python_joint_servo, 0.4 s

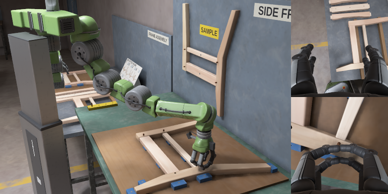R joints 70 36 24 34 143 114 71, 278 -726 871, 1 0 -100, 100 3 1, 0, tips 18 -5 126, 18 7 128, -18 6 130, -18 -5 130. L joints 63 27 -1 108 133 131 -138, 328 692 1001, 22 43 -88, 89 -46 0, 126, tips 18 74 147, 18 -74 147, -18 -74 147, -18 74 147. Torso joints 745. Base. Camera -664 -1455 1646, 61 71 -36, 75 -66 -3
right.servo_j([1.218, 0.621, 0.414, 0.589, 2.496, 1.985, 1.237])
right.gripper.move(0.000)
right.move_thumb(0.018, -0.005, 0.126)
right.move_index(0.018, 0.007, 0.128)
right.move_middle(-0.018, 0.006, 0.130)
right.move_ring(-0.018, -0.005, 0.130)
left.servo_j([1.103, 0.464, -0.025, 1.877, 2.315, 2.281, -2.408])
left.gripper.move(0.126)
left.move_thumb(0.018, 0.074, 0.147)
left.move_index(0.018, -0.074, 0.147)
left.move_middle(-0.018, -0.074, 0.147)
left.move_ring(-0.018, 0.074, 0.147)
torso.move(0.745)
base.move(0.000, 0.000, 0.000)

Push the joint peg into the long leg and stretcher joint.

right.servo_j([1.218, 0.564, 0.453, 0.622, 2.478, 2.010, 1.222])
right.move_thumb(0.018, -0.003, 0.129)
right.move_index(0.018, 0.000, 0.127)
right.move_middle(-0.018, 0.002, 0.128)
right.move_ring(-0.018, 0.000, 0.127)
left.servo_j([1.104, 0.467, -0.023, 1.875, 2.312, 2.286, -2.412])
torso.move(0.744)
